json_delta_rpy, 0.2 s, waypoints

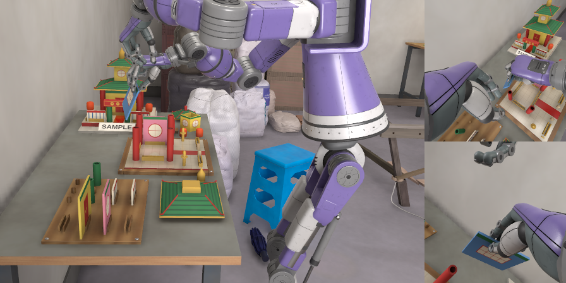R 552 -2 1028, 44 4 -90, 85 32 43, 0, tips 14 39 124, 24 54 126, 6 55 125, -10 42 56. L 496 103 1136, -33 -21 -92, -91 33 25, 21, tips 15 -27 124, 24 -62 125, 6 -65 125, -10 -40 66. Base. Camera 205 1343 1346, 7 -94 -33, -99 -9 5

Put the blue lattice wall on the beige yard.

{"right": {"position": {"x": 10.4, "y": -10.7, "z": -3.6}, "rotation": {"roll": 1.0, "pitch": 8.8, "yaw": -4.7}, "thumb": {"thumb_x": 2.0, "thumb_y": 15.7, "thumb_z": -5.8}, "index": {"index_x": -2.1, "index_y": -8.9, "index_z": -3.3}, "middle": {"middle_x": -0.4, "middle_y": -5.7, "middle_z": -2.5}, "ring": {"ring_x": 0.0, "ring_y": -0.4, "ring_z": 0.7}}, "left": {"position": {"x": -25.8, "y": 16.0, "z": 3.7}, "rotation": {"roll": 1.8, "pitch": -4.9, "yaw": -8.1}, "grip": 0.18, "thumb": {"thumb_x": -0.1, "thumb_y": -4.5, "thumb_z": -0.9}, "index": {"index_x": 0.0, "index_y": 1.2, "index_z": -0.9}, "middle": {"middle_x": 0.0, "middle_y": 1.2, "middle_z": -0.1}, "ring": {"ring_x": 0.0, "ring_y": 0.0, "ring_z": -0.5}}}
